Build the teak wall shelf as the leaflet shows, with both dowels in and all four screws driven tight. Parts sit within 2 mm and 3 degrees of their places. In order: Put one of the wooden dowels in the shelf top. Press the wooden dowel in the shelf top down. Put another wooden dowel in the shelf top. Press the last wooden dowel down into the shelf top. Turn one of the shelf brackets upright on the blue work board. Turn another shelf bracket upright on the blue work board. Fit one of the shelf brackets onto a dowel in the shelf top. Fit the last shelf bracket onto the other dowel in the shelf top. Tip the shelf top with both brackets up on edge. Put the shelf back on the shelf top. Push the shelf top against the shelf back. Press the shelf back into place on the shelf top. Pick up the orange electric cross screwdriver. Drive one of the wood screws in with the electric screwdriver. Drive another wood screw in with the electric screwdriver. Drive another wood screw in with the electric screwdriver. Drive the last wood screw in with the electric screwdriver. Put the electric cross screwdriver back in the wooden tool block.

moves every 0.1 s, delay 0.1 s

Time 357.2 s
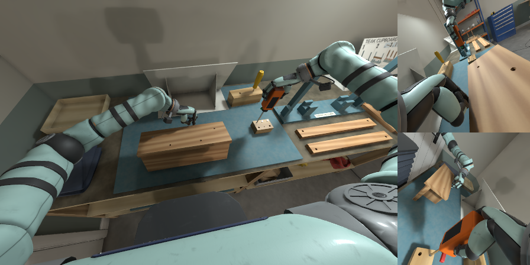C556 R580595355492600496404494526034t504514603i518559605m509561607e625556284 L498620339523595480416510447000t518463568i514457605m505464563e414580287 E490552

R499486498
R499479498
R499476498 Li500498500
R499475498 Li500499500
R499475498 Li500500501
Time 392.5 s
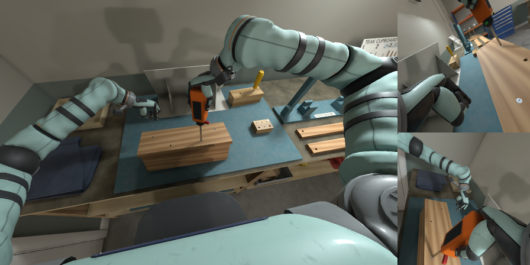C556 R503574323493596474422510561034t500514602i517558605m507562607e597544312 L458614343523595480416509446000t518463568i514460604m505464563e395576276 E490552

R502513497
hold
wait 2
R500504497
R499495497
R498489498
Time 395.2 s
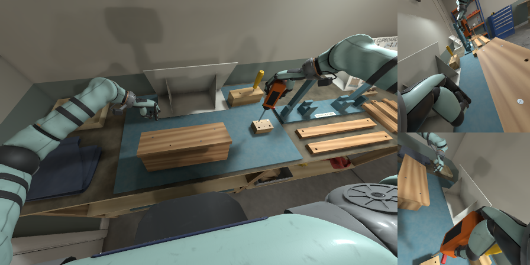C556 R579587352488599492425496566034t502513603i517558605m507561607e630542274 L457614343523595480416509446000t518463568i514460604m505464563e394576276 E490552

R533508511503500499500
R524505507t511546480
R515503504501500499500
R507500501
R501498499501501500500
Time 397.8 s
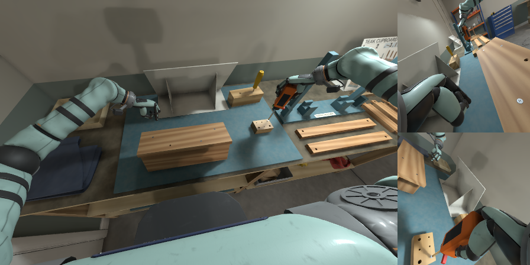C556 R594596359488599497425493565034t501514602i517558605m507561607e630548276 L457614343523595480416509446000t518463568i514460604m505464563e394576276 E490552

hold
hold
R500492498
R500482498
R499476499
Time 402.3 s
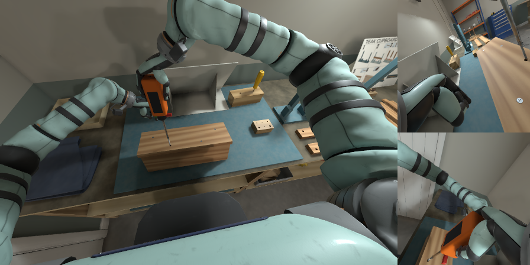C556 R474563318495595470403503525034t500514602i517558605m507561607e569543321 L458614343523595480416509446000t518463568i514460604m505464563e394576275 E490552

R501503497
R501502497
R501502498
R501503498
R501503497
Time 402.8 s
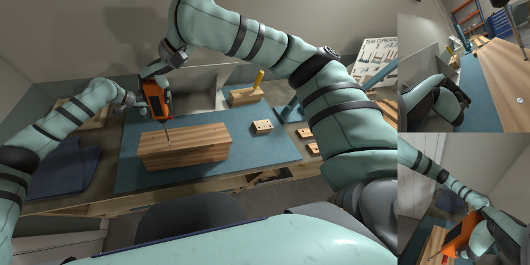C556 R474566318495595470403503525034t500514602i517558605m507561607e569544321 L458614343523595480416509446000t518463568i514460604m505464563e394576275 E490552

R501502497
R501502498
hold
hold
R501499498
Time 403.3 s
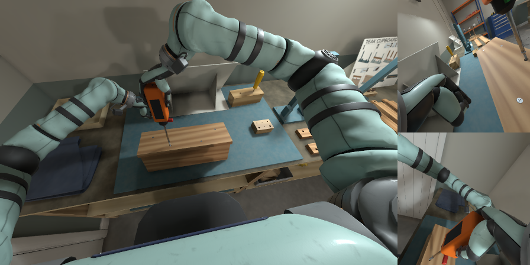C556 R474568317495595470403503525034t500514602i517558605m507561607e570545321 L458614343523595480416509446000t518463568i514460604m505464563e394576275 E490552

R501501498
R502504497
R502507497
R501509497
R501511496t517546480
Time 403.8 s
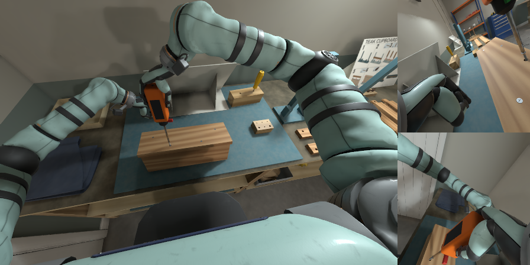C556 R474568317494595470403502525034t499514602i517558605m507561607e570546321 L457614343523595480416509446000t518463568i514460604m505464563e394576276 E490552

R501512496
hold
R501513496
hold
hold
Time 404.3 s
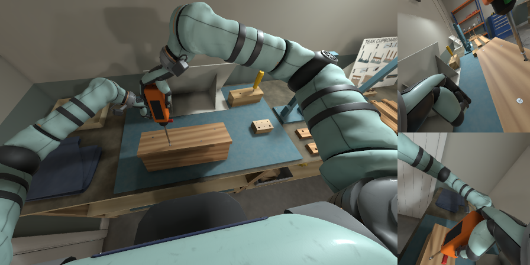C556 R474569317495596471403502525034t501513603i517558605m507561607e570546321 L457614343523595480416509446000t518463568i514460604m505464563e394576276 E490552

R500513496
hold
hold
R501512496
R501512496
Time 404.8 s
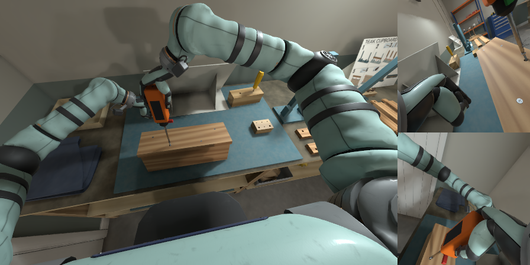C556 R474569317495596471403502524034t501513603i517558605m507561607e570546321 L457614343523595480416509446000t518463568i514460604m505464563e394576276 E490552

R501513496
hold
hold
hold
hold
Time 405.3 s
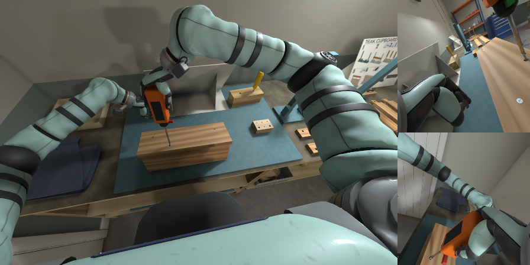C556 R474570317495596471403502524034t501513603i517558605m507561607e570547321 L457614343523595480416509446000t518463568i514460604m505464563e394576276 E490552

R501512496
R501512496
R501512496
R500512496
R500512496
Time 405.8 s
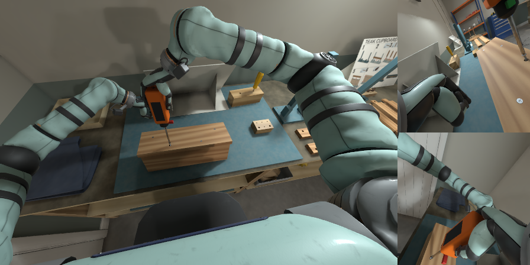C556 R474570317495596471403502524034t501513603i517558605m507561607e570547321 L457614343523595480416509446000t518463568i514460604m505464563e394576276 E490552

R501513496
hold
hold
hold
R501513496
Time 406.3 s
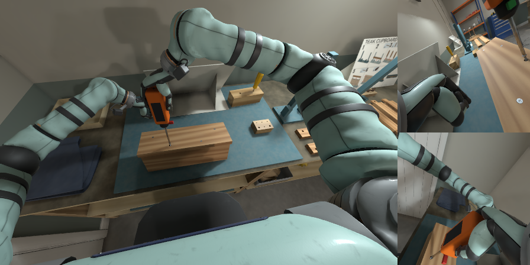C556 R474571317495596471403502524034t501513602i517558605m507561607e570547321 L457614343523595480416509446000t518463568i514460604m505464563e394576276 E490552

hold
hold
hold
R500513496
hold
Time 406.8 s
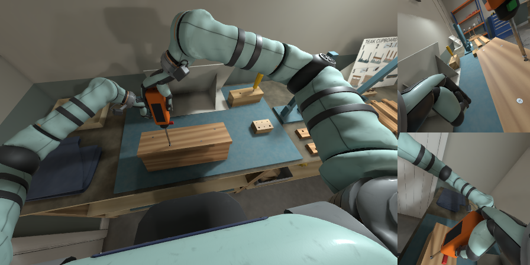C556 R474571317495596471403502524034t501513602i517558605m507561607e570547321 L457614343523595480416509446000t518463568i514460604m505464563e394576276 E490552

hold
hold
R501513496
hold
R501513497
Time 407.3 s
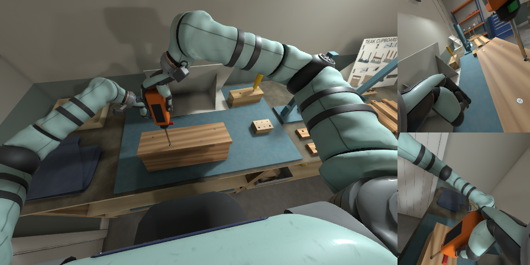C556 R474571317495596471403502524034t501514602i517558605m507561607e570548321 L457614343523595480416509446000t518463568i514460604m505464563e394576276 E490552

hold
R501513496
hold
hold
R500513497
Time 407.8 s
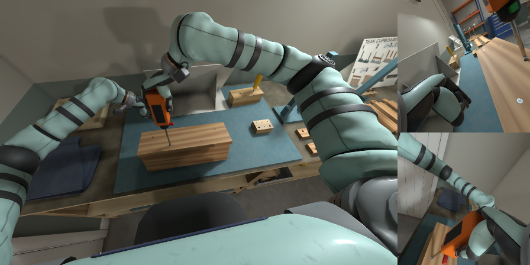C556 R474572316495596471403502524034t501514602i517558605m507561607e570548321 L457614343523595480416509446000t518463568i514460604m505464563e394576276 E490552

hold
R501513496
R501513496
hold
R501513497
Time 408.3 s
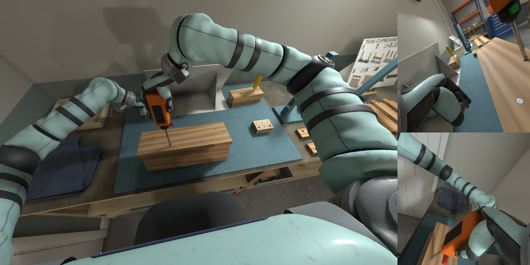C556 R474572316495596471403502523034t501514602i517558605m507561607e570548321 L457614343523595480416509446000t518463568i514460604m505464563e394576276 E490552

R501513497
R501513496
R501513496
hold
R500513497
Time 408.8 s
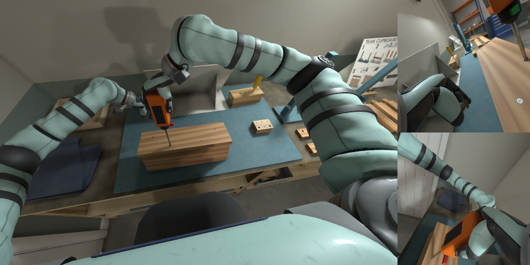C556 R474573316495596471403502523034t501514602i517558605m507561607e570549321 L457614343523595480416509446000t518463568i514460604m505464563e394576276 E490552

R500513497
R501513496
R501513496
hold
R501513497
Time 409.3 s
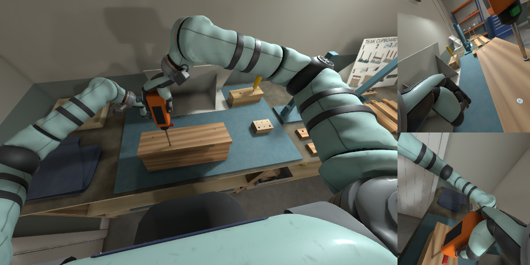C556 R474573316495596471403502523034t500514602i517558605m507561607e570549321 L457614343523595480416509446000t518463568i514460604m505464563e394576276 E490552

R501513497
hold
hold
hold
hold
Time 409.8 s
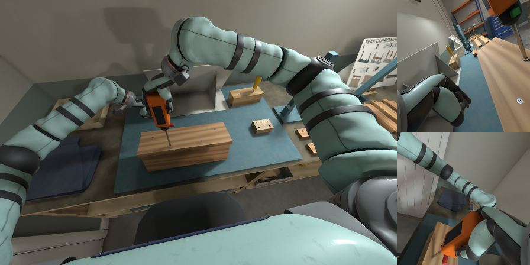C556 R474573316495596471403502523034t500514602i517558605m507561607e570549321 L457614343523595480416509446000t518463568i514460604m505464563e394576276 E490552

R501513496
hold
R501513497
R501514497
hold
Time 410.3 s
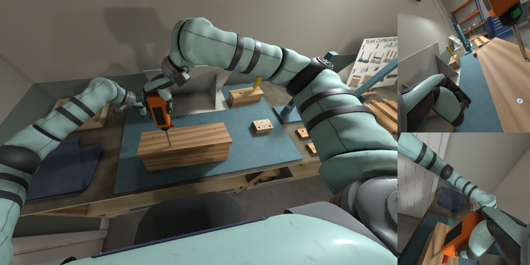C556 R474574316495596471403502523034t500514602i517558605m507561607e570549321 L457614343523595480416509446000t518463568i514460604m505464563e394576276 E490552

hold
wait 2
R501514497
hold
hold
R499505498 L485496491506501495500
